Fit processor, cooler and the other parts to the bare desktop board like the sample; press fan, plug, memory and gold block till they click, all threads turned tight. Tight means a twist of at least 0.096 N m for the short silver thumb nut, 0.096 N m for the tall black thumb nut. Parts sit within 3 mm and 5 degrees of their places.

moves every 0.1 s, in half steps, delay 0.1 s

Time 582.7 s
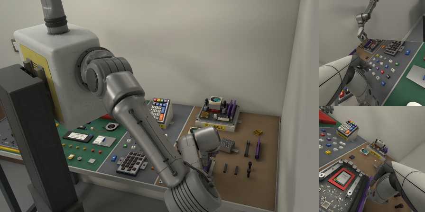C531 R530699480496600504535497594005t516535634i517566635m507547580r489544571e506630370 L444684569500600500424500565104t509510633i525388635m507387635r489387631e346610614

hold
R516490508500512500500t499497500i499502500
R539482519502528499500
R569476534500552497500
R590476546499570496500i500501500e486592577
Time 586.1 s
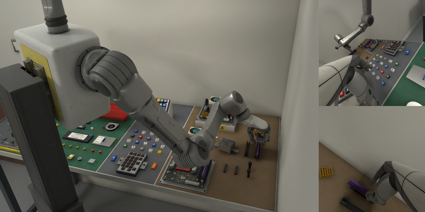C531 R591703511507600498594493465009t516532634i517568635m507547580r489544571e512661448 L444684570501600500424500565104t509510633i525388635m507387635r489387631e346609614

R498518497
R499516498e505498504
R499512498
R500508497500502500500i500499500
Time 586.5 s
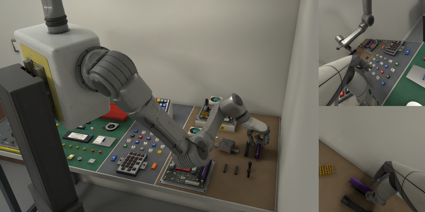C531 R591707510507600498594493465009t516532634i517568635m507547580r489544571e512661448 L444684570501600500424500565104t509510633i525388635m507387635r489387631e346610614

Rt500504500i500496500
R499500498
Ri500496500
Rt500503500i500496500
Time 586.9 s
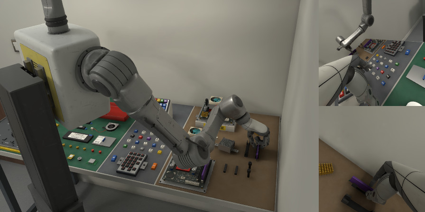C531 R591708510507600497593493465005t516535634i517565635m507547580r489544571e512661448 L444684570501600500424500565104t509510633i525388635m507387635r489387631e346610614

Rt500503500i500496500
Ri500495500
Rt501503500i501495500
Ri501495500
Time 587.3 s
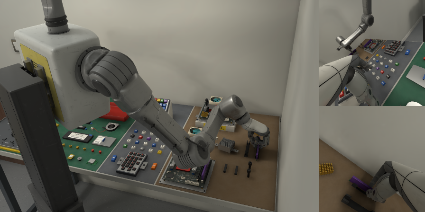C531 R591708510507600497593493465000t517538634i517560636m507547580r489544571e512661448 L444684570501600500424500565104t509510633i525388635m507387635r489387631e346610614

Rt500504499i501495498
Rt501514495i503484493m500500497r500500498
Rt503524490i505476487r500500497
Rt503526488i505474486m500500496r500500497
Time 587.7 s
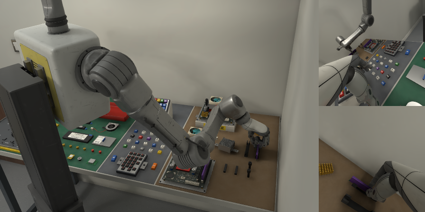C531 R591708510507600497593493465000t517539634i518557636m507547579r489544571e512661448 L444684570501600500424500565104t509510633i525388635m507387635r489387631e346610614

R499488498t503526489i505474487m500500497r500500497
R498476497t503526489m500500497r500500497
R495466496t502525489m500500497r500500497
R488460494t502525489m500500497r500500497
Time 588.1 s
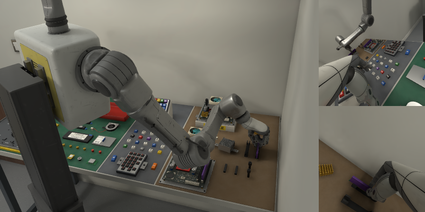C531 R591706510507600497593493465000t517541633i518557635m507547575r489544566e512661448 L444684570501600500424500565104t509510633i525388635m507387635r489387631e346610614

R476444488t502526489m500500497r500501497
R458430479t502525489m500500497r500501497
R429432467t502525489m500500497e480514463
R401446456t502525489m500501497r500501498e465524451
